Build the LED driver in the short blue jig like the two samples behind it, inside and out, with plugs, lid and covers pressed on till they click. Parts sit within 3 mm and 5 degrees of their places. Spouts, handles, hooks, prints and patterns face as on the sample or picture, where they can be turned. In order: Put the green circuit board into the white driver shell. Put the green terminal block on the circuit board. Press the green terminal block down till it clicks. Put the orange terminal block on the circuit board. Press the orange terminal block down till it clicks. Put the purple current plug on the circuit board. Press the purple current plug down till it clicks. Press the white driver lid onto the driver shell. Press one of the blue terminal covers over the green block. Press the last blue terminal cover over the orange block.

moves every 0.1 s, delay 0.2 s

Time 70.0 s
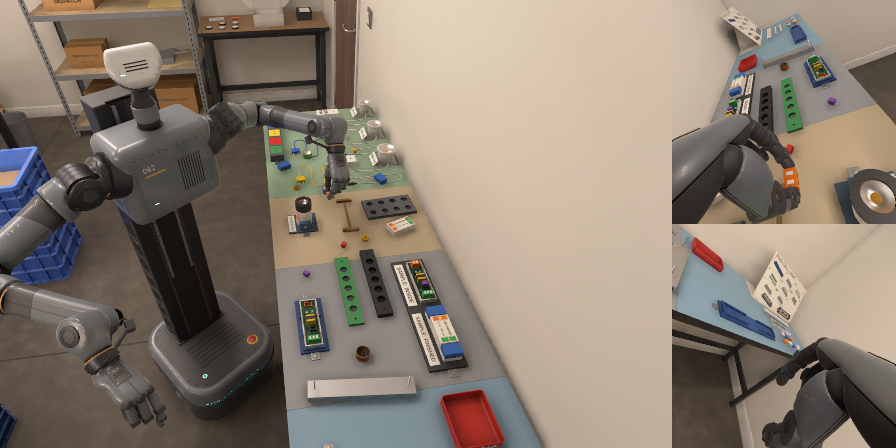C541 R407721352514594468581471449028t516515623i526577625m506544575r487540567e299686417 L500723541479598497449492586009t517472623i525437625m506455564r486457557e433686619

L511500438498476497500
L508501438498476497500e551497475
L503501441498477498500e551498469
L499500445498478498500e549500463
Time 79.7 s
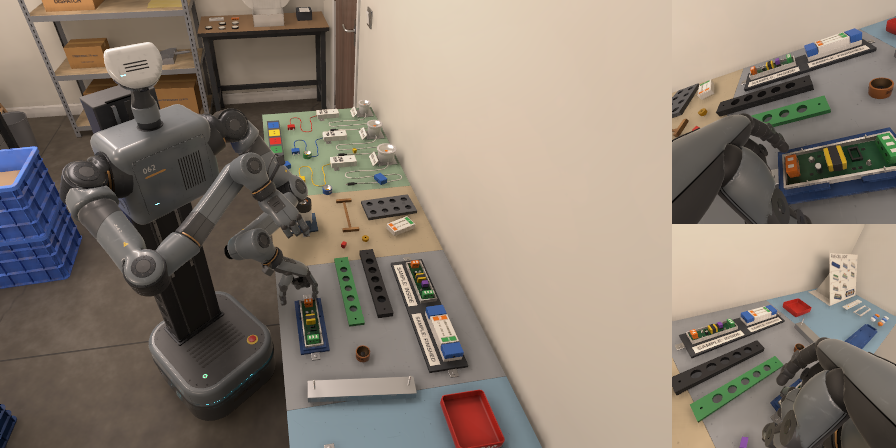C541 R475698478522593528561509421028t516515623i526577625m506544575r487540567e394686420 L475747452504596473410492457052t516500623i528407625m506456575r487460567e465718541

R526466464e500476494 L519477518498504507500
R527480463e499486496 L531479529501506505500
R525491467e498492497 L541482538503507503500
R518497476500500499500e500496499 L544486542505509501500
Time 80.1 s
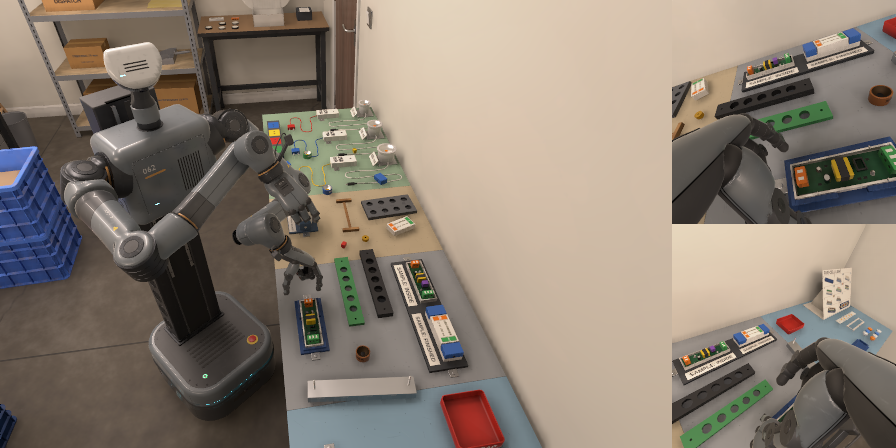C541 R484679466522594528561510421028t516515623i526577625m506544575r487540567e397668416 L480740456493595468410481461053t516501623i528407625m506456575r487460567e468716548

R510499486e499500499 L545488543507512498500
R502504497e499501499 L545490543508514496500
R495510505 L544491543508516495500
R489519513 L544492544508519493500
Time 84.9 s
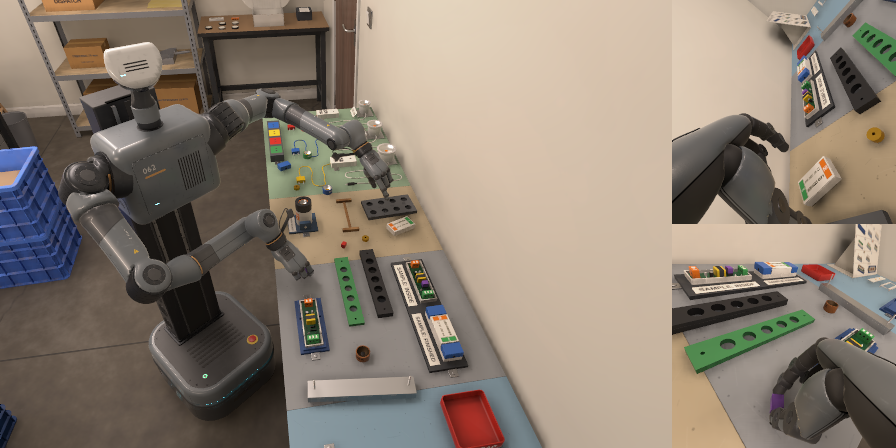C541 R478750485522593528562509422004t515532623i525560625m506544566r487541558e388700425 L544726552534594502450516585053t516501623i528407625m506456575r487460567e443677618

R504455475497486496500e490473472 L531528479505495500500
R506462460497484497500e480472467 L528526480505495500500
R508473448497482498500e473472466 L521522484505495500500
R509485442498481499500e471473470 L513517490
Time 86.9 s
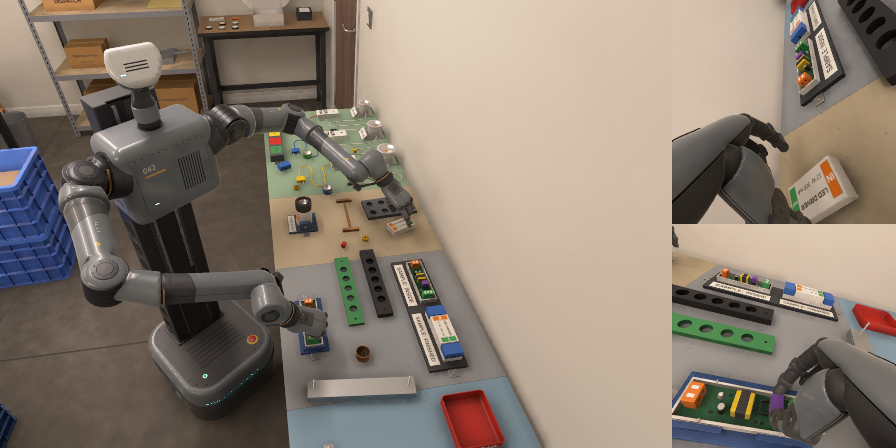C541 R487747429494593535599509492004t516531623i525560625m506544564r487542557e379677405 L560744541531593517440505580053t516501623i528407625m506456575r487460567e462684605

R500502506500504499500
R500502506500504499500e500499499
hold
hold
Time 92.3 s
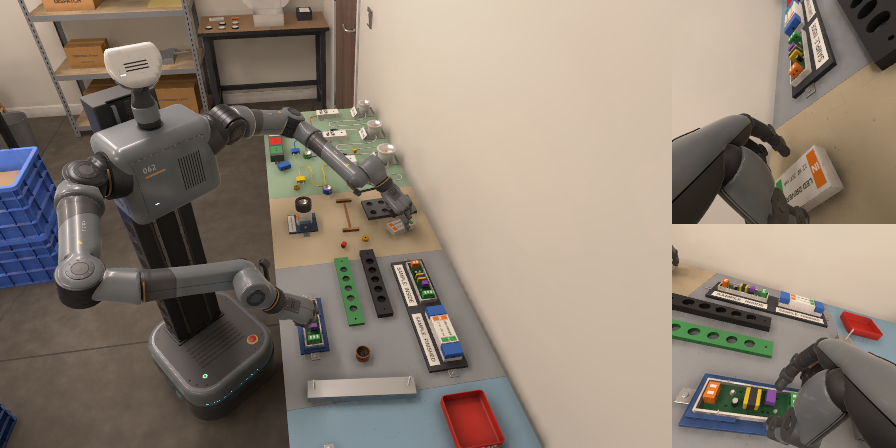C541 R478734429499595530599504490017t517523623i526569625m506544575r487540566e364669398 L561753543531594518439505579039t517492623i527417625m506456575r487460567e461689603

R445488470491490497500e446478494 Lt500497500i499505500
R447495471491490497500e449480500 Lt500497500i499505500
R451498473492492498500e453483504 Lt500496500i499505500
R459499477494493499500e462487506 Lt500499500i500501500
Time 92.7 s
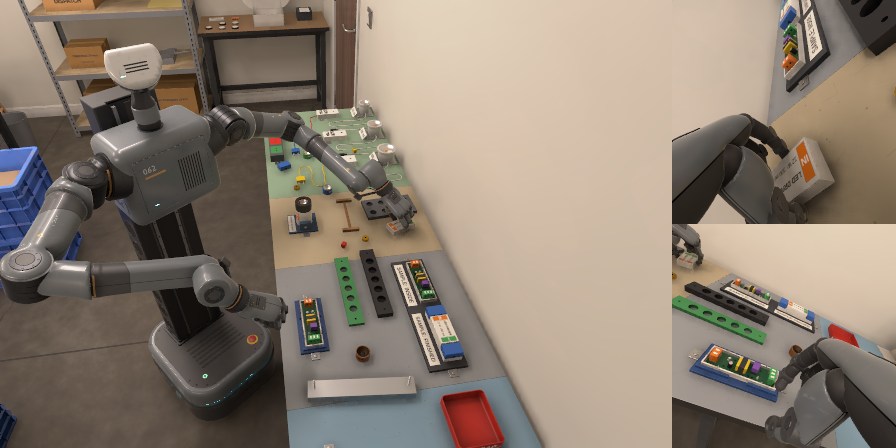C541 R459727418501598518600498501017t517523623i526569625m506544575r487540566e347660395 L561756543531593518440505580032t517488623i526423625m506456575r487460567e461691603

R467500481495494500500e472488506 Lt501494500i500506499m500500499r500500499
R477500487496496500500 Lt501489499i499510498m500500497r500500497
R485500492497497500500 Lt501487499i499512498
R492501496 Lt501486499i499513498m500500497r500500497
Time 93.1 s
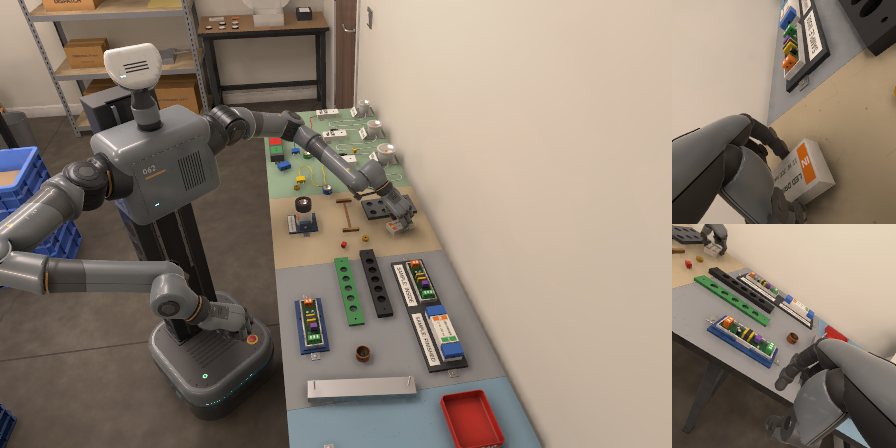C541 R441726407503600508599496513017t517523623i526569625m506544575r487540566e329654397 L561756543531593518440505579031t516487623i526425625m506456574r487460567e461690603

Li499514498m500500497r500500497
Lm500500497r500500497
Lt503486498m500500497r500500497
L500499500
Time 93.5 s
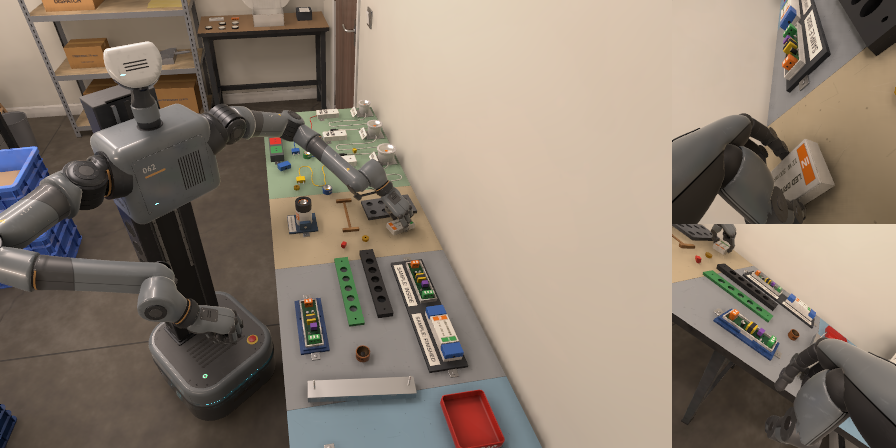C541 R436726405503600505599496515017t517523623i526569625m506544575r487540566e326652398 L561756543531593518440505580029t515486624i526426625m506456570r487460562e461690603

R496500498498499499500 L500495500i499513497m500500497r500499497
R490499495496498498500 L500488500500501500500
R479499490492497496500 L499476500499504500500m500500497r500499498
R470499485488496495500 L497465498499508501500e504470510
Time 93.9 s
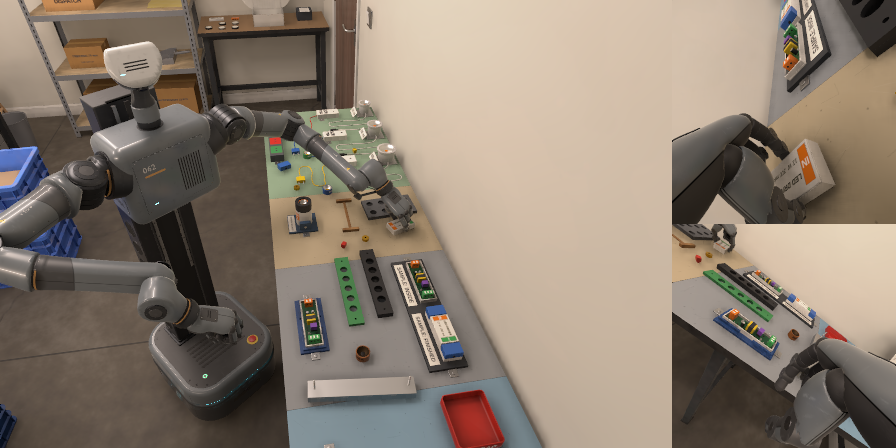C541 R435726404504600503599495517017t517523623i526569625m506544575r487540566e323651399 L562754543531593518440505580029t516486623i526426625m506456566r487459559e461688603

R459499479485494494500 L490456490499514501500
R451499474484492495500 L482454478499520501500m500499499r500499499
R447499472485492497500 L473462465499523501500
R447499471486492498500 L467474456499523501500
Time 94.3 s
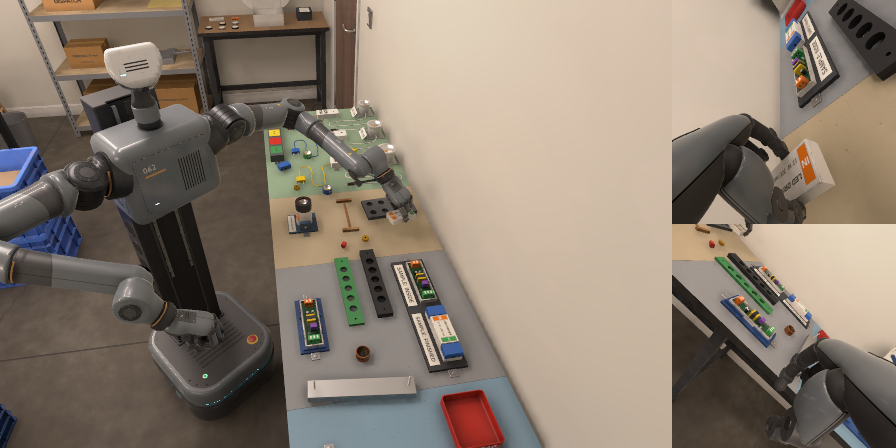C541 R421725396513598485596491525017t517523623i526569625m506544575r487540566e308645407 L559738540533594511453506588029t516486623i526426625m506456564r487458557e463673608

R447499470489492501500 L464485452500523501500
R448498470491492504500 L463493450500524501500
R449498470494491505500 L463498449500524500500
R451498472497492506500 L463500449500523500500
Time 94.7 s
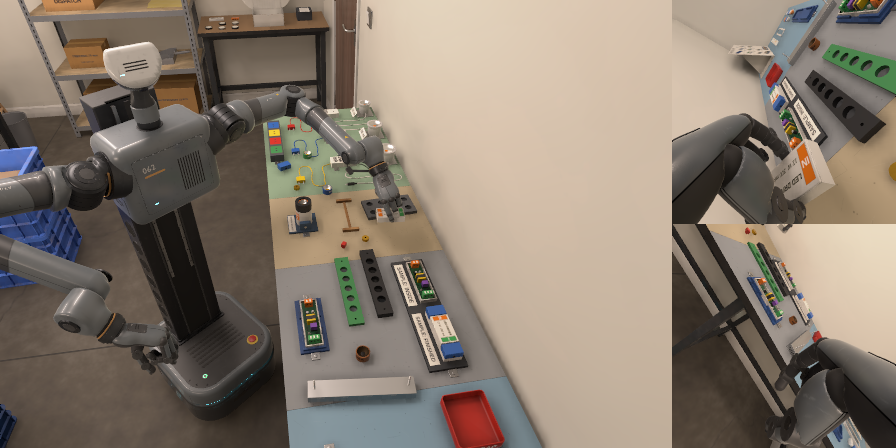C541 R398725382517593468593496538017t517523623i526569625m506544575r487540566e297635419 L545728520534594498487507599029t516486623i526426625m506455564r486458556e466668606

R458497475500493507500 L463500449500523500500
R466498479501494507500 L463500450500523500500
R477499486502496506500 L464500450500523500500
R487499492502498504500 L464500449500523500500
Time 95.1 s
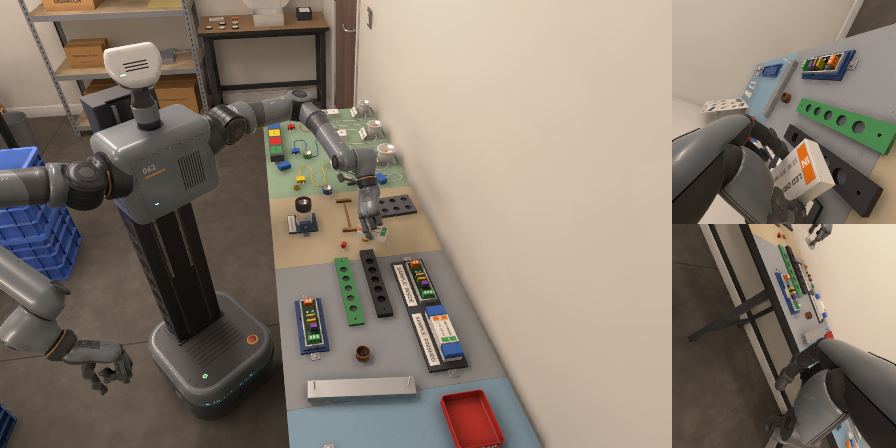C541 R378724370513593465588505548017t517523623i526569625m506544575r487540566e294633424 L528728498532594487522506597029t516486623i526426625m506455564r486458556e473673598

R494500496 L463500449500523500500
L463499449500523500500
L464499450500523500500
L464501450500523499500
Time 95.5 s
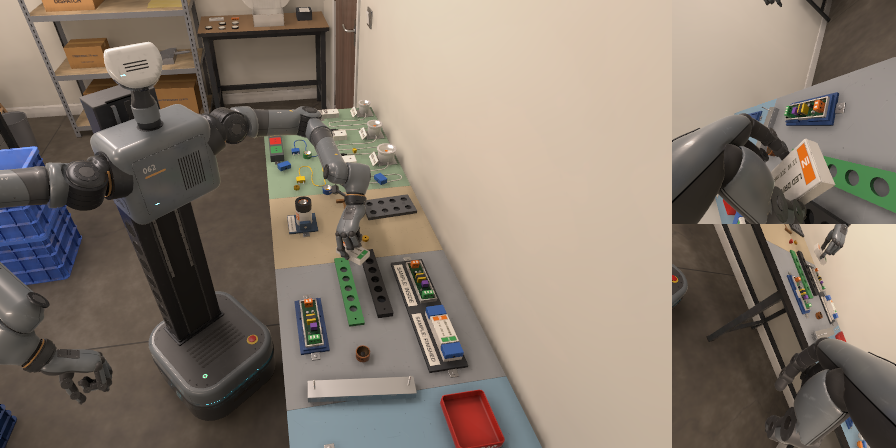C541 R372724367510594467586508550017t517523623i526569625m506544575r487540566e294634423 L512728475526594477555505583029t516486623i526426625m506455564r486458556e481683583

L464504449500523499500
L465507450499522500500
L467516453499522500500
L472525459499521500500
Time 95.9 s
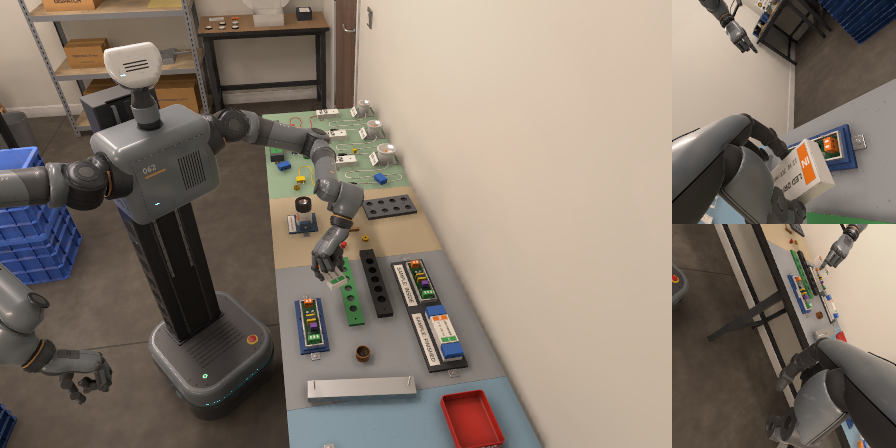C541 R372724367510594467586508550017t517523623i526569625m506544575r487540566e294634423 L495729452517594470581504559029t516486623i526426625m506455564r486458556e486691560

L482532473499517500500
L491534487499512500500
L497527496499507500500
L500517500
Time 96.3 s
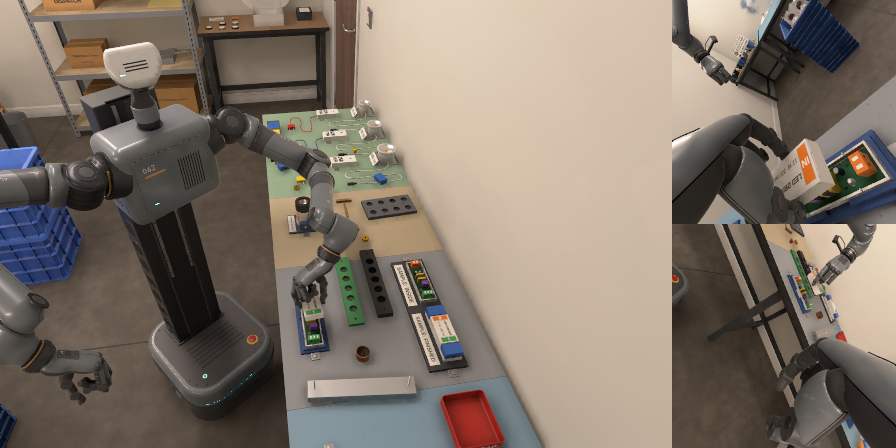C541 R372724367510594468586508550017t517523623i526569625m506544575r487540566e294634423 L485739437508594466593505535029t516486623i526426625m506455564r486458556e485696545

L500508501
L500502500500500500500
hold
hold
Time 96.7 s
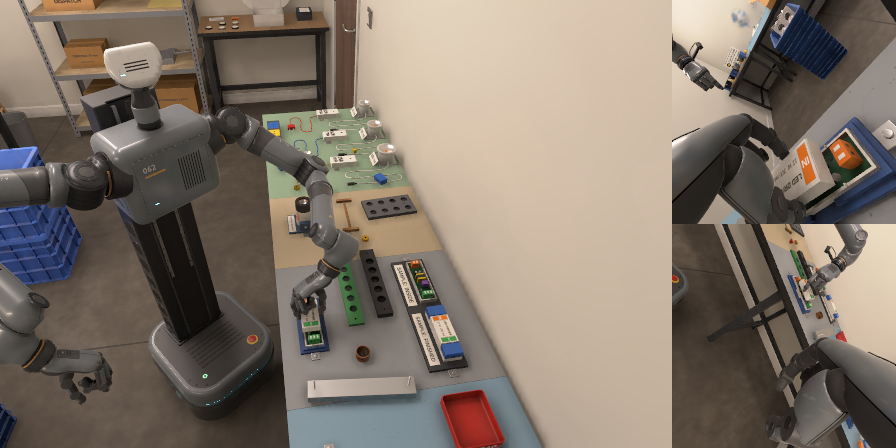C541 R372724367510594467586508550017t517523623i526569625m506544575r487540566e294634423 L484747436506593464596505529029t516486623i526426625m506455564r486458556e483698542

hold
hold
L501500501500499501500
L502500501500497502500
L503500500500497502500
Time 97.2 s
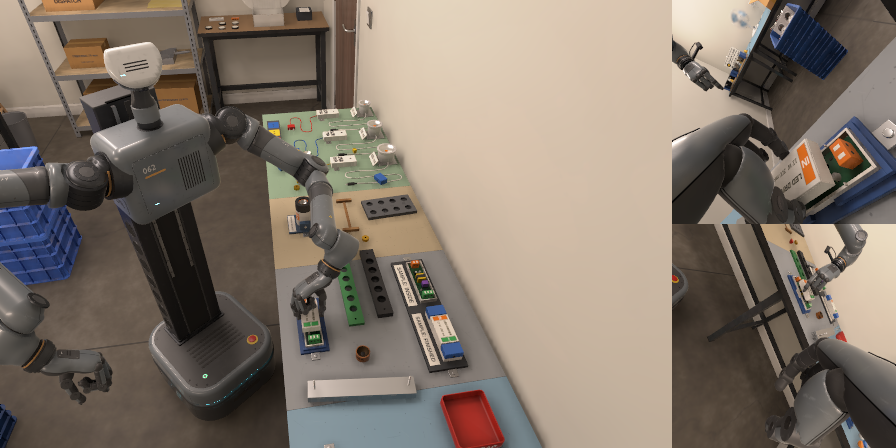C541 R372724367510594467586508550017t517523623i526569625m506544575r487540566e294634423 L484747436505593464595506529029t516486623i526426625m506455564r486458556e483698542

L502500500
L500501500
L500503500
L500505500
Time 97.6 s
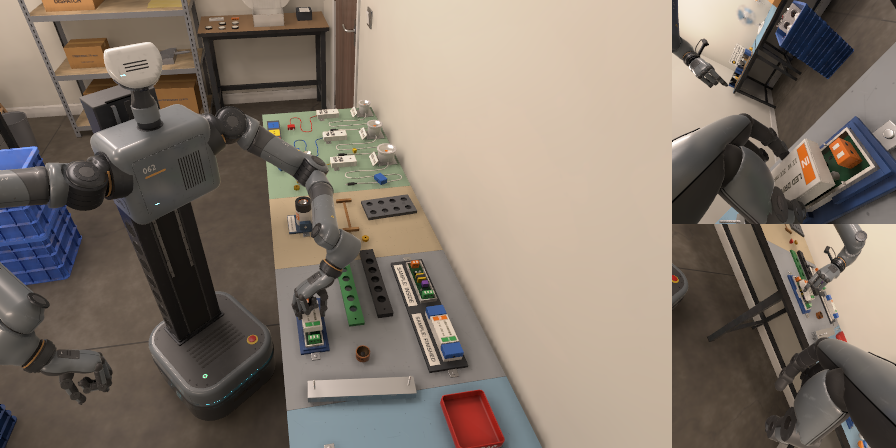C541 R373724367510594467586508550017t517523623i526569625m506544575r487540566e294634423 L485747436504593465594508532029t516486623i526426625m506455564r486458556e483699542

L500505500
L500505500
L500505501
L500503501
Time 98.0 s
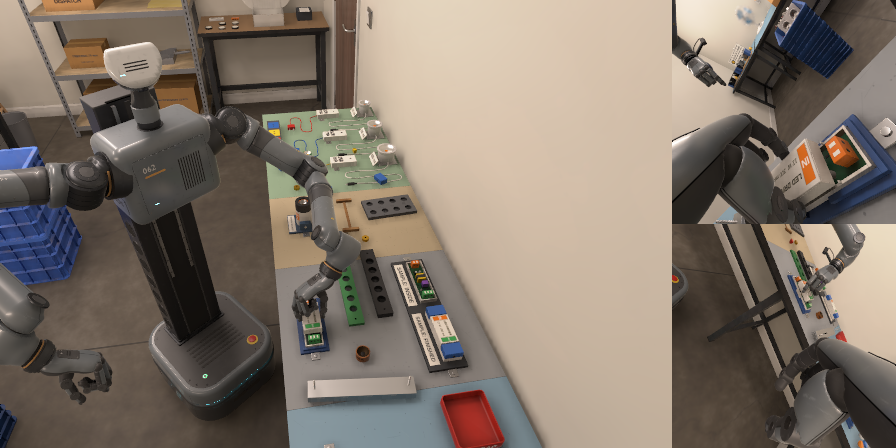C541 R372724367510594467586508550017t517523623i526569625m506544575r487540566e294634423 L485750436505593465594508532029t516486623i526426625m506455564r486458556e482699542

L500501500
hold
hold
L500500500500499500500t503482498i498517496
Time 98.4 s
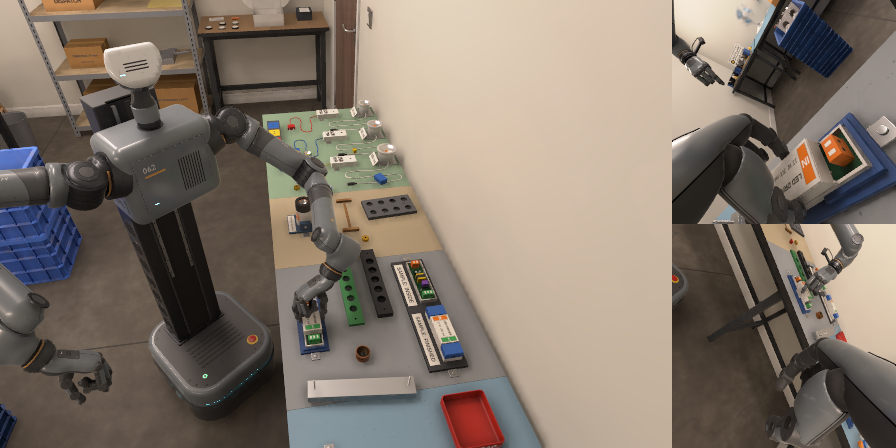C541 R372724367510594467586508550017t517523623i526569625m506544575r487540566e294634423 L485751436505593465594507532029t516486623i526426625m506455564r486458556e482700542

L500501500t504471494i497528491m500500501r500500501
L500503500500498500500t505463490i497535487
L500505500
L500507500t506462489i497536486m500500499r500500499
L500509500t507462489
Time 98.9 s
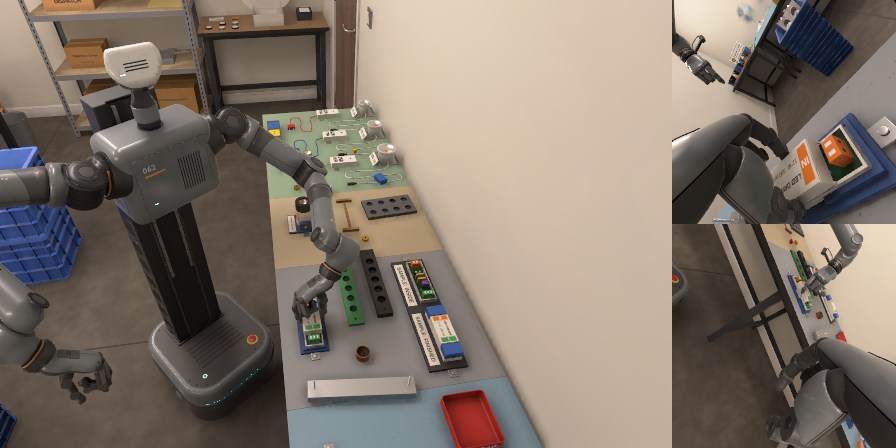C541 R372724367510594467586508550017t517523623i526569625m506544575r487540566e294634423 L485751436505593465594507534028t515485623i526426625m506455564r486458557e482700542

L500511500
L501513500
L501515499
L501517499t506463489
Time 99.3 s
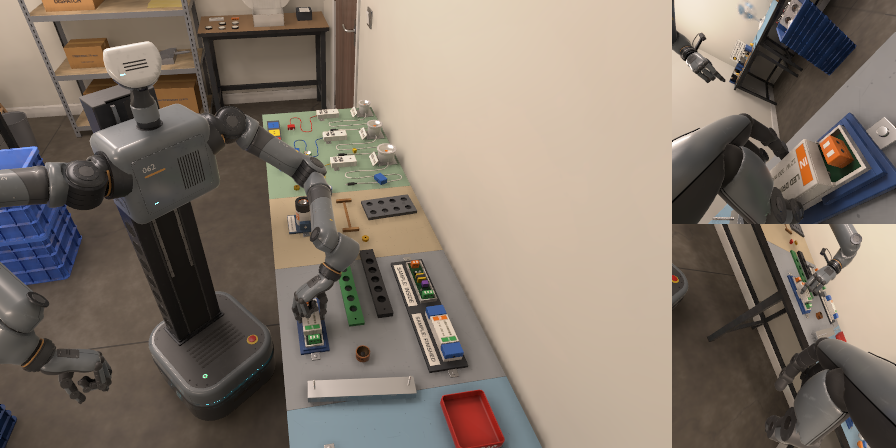C541 R372724367510594467586508550017t517523623i526569625m506544575r487540566e294634423 L485751436506593464594508534027t514484623i526426625m506455563r486458556e482700542

L501519499e499502499
L501521499
L502502498501500500500
hold
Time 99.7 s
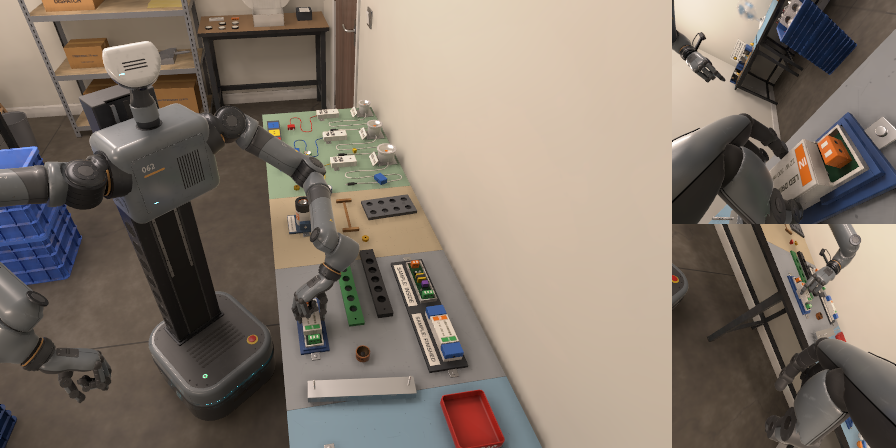C541 R372723368510594467586508550017t517523623i526569625m506544575r487540566e294634423 L485752436506593463593508535027t513485623i526427624m506455563r486458556e482700542

hold
hold
hold
L501504498
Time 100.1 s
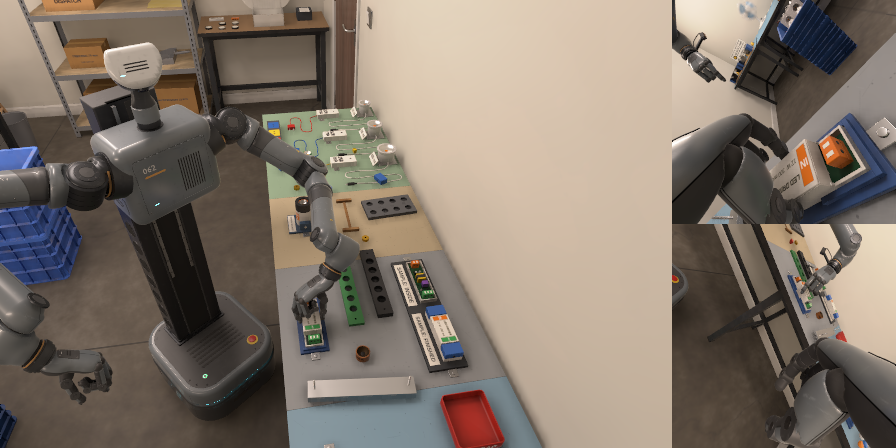C541 R372724367510594467586508550017t517523623i526569625m506544575r487540566e294634423 L485751436506593464593508535027t514485623i526427625m506455563r486458556e482700543

L500503498501501500500t503477496i498523494
R502501499 L501503499t501496500i500504500
R501501499 L501502499t500501500i500499500
Lt500501500i500499500
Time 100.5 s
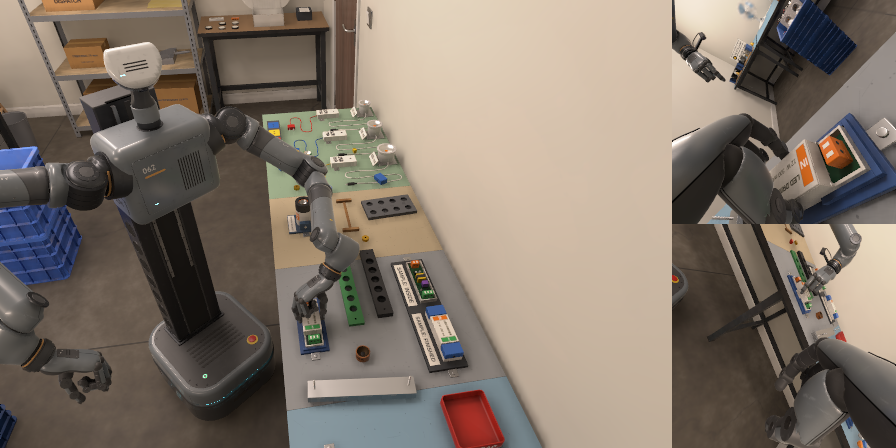C541 R372724367510594467586508550017t517523623i526569625m506544575r487540566e294634423 L485751436505593465594508535028t514485623i526426625m506455563r486458556e482700542

L500501499t500501500i500499500
L500498500t500502500i500499500
L500495500t501506500i501493500m500501503r500501503
L500490500t502510500i501486500m500500506r500502506
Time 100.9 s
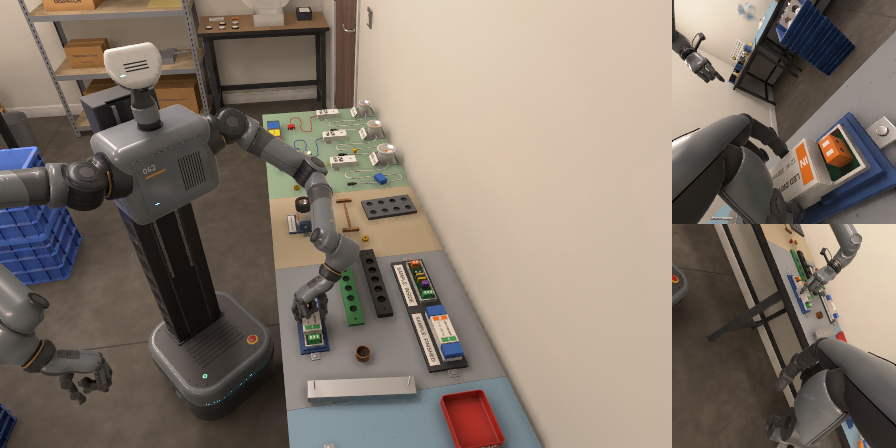C541 R373724367510594468586508550017t517523623i526569625m506544575r487540566e294634423 L485751436505594465594507534032t514488623i526424625m506455563r486458556e482700542

L499483501500498500500t502512500i501484500m500500506r500502508
L500472503500495500500i501490500m500500506
L503465510501492499500t501504500m500500505r500500504
L508462525502489499500m500501504
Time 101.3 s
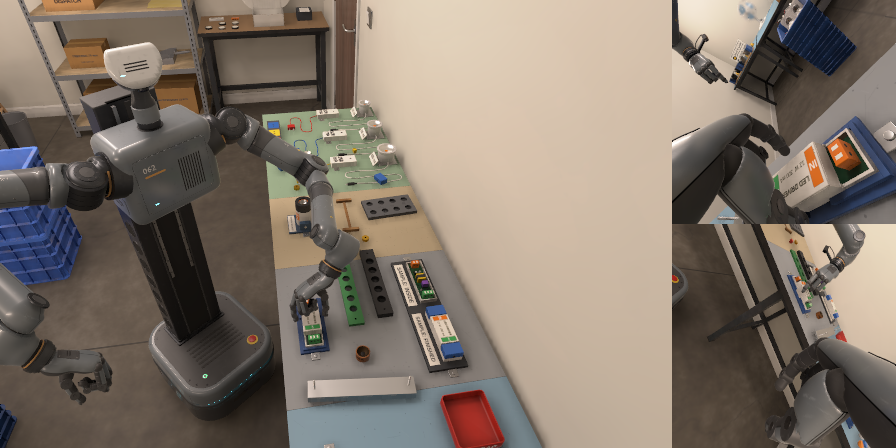C541 R373724367510594468586508550017t517523623i526569625m506544575r487540566e294634423 L485745436506594465593507536050t516498623i528408625m506456569r487460563e484697545

L513466539502486499500r500500502
L517476550502484499500m500500502
L518487555501483500500m500500501
L519494557501484500500
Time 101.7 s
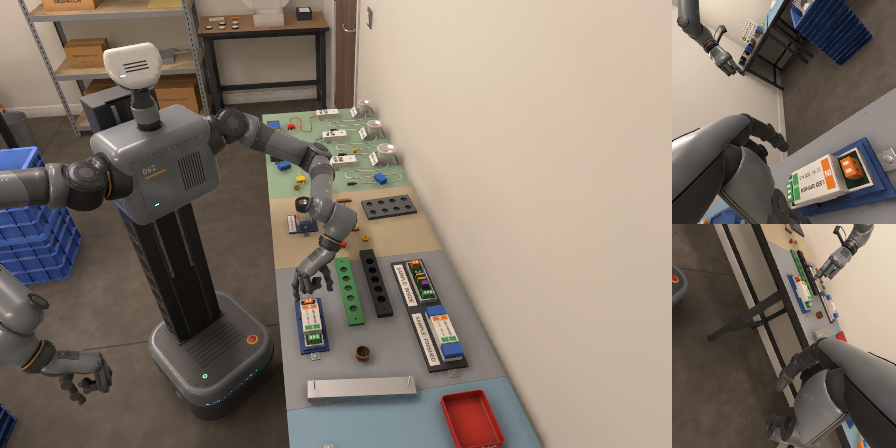C541 R373724367510594468586508550017t517523623i526569625m506544575r487540566e294634423 L490730449514594469585504553053t516501623i528407625m506457574r487460566e486691563

L519498556501484499500
L519500556501484499500
L519500557501484500500
L520500556501484500500e472469544
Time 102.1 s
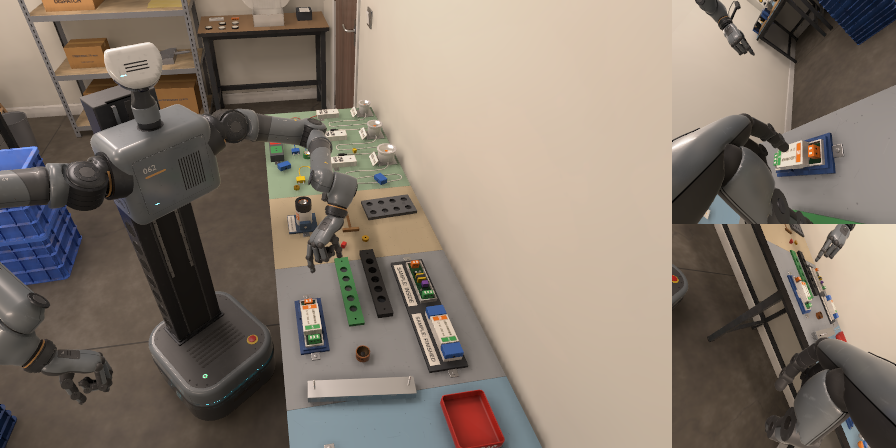C541 R373724367510594468586508550017t517523623i526569625m506544575r487540566e294634423 L499727474523594475568503573053t516501623i528407625m506456575r487460567e478680589

L520501556501484500500e468477539
L520502556500484500500e464490535
L521501557500484500500
L522501558501484499500
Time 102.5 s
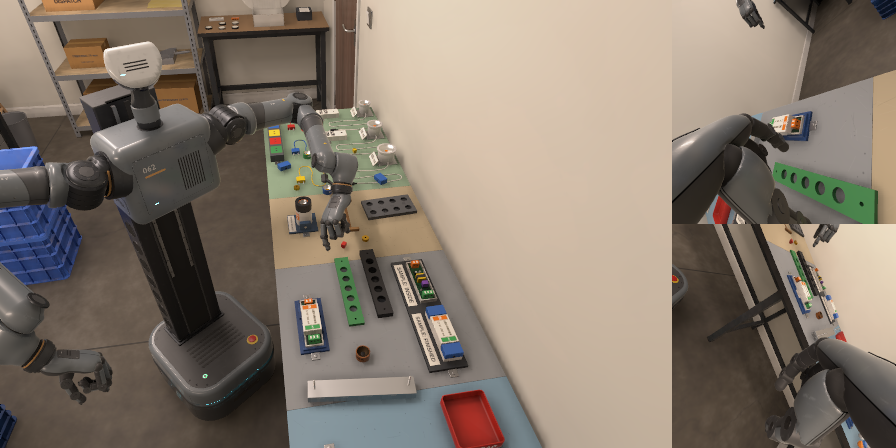C541 R373724367510594468586508550017t517523623i526569625m506544575r487540566e294634423 L506727496528594481551503586053t516501623i528407625m506456575r487460567e468671603

L522501559501483499500
L522501559500483500500e462511518
L522501559500483500500e466508514
L522501559500483500500e469507511
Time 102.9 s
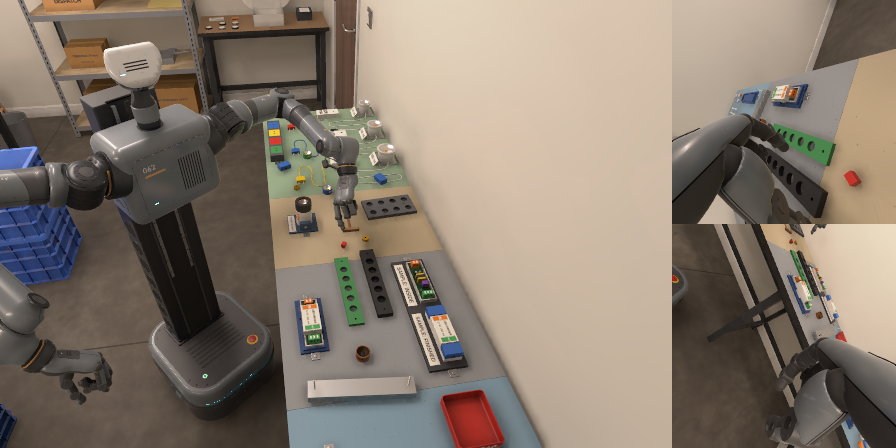C541 R373724367510594468586508550017t517523623i526569625m506544575r487540566e294634423 L517727525533594489525503597053t516501623i528407625m506456575r487460567e447675617

L522501558500483500500e473507508
L522501558500484500500e477506506
L522501558500484500500e482504504
L522500558500483499500e485513500
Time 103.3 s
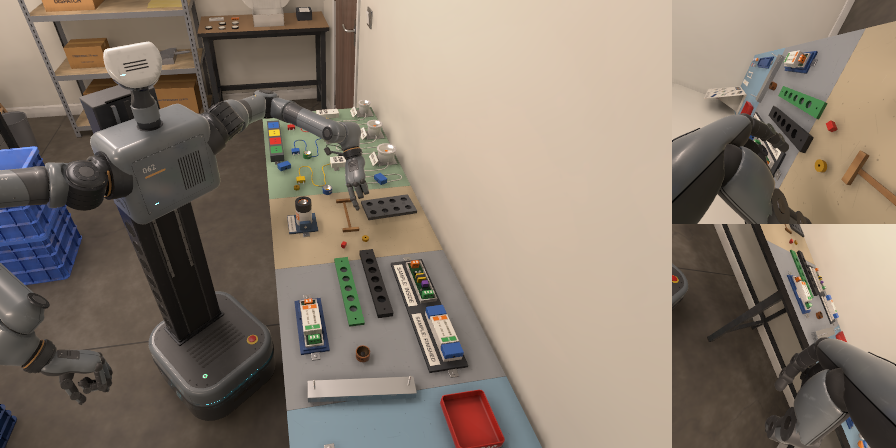C541 R373724367510594468586508550017t517523623i526569625m506544575r487540566e294634423 L526727551535594496500504600053t516501623i528407625m506456575r487460567e435678621

L521500557500483499500e488516498
L521500557500484500500
L522500557500484500500
L522503557500484499500
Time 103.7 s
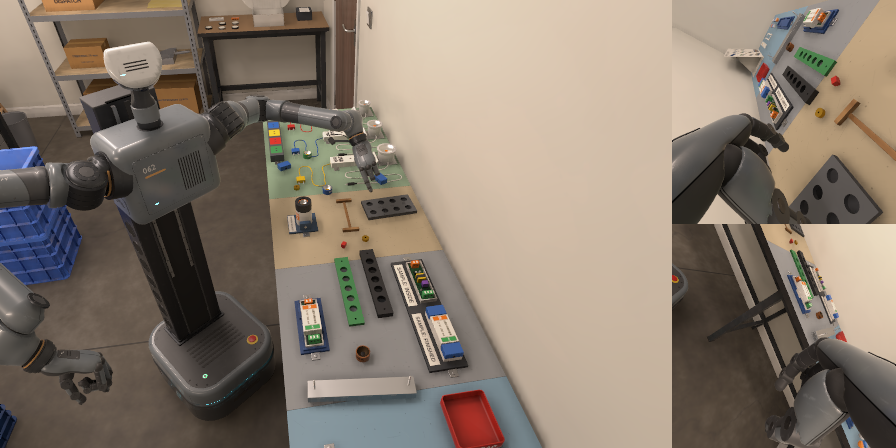C541 R373724367510594468586508550017t517523623i526569625m506544575r487540566e294634423 L535727577535594504475505597053t516501623i528407625m506456575r487460567e430683620

L521507556500483499500
L520513553500483499500e507501498
L518520545501485499500
L512528530501489500500
